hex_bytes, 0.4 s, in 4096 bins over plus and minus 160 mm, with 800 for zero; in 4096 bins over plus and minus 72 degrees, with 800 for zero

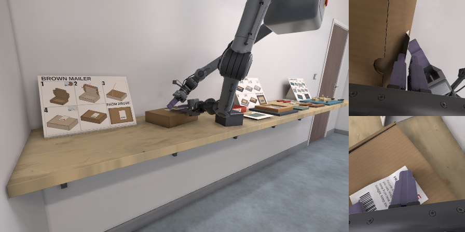R -27 196 1084, -67 68 -29, -40 0 92, 0. L 42 194 1027, -74 18 65, -13 -98 12, 10. Base. Camera 1179, 0 23 97, 100 -2 0

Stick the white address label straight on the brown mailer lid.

800800800800800800FEB7FC8007CD800800800DBC800800800
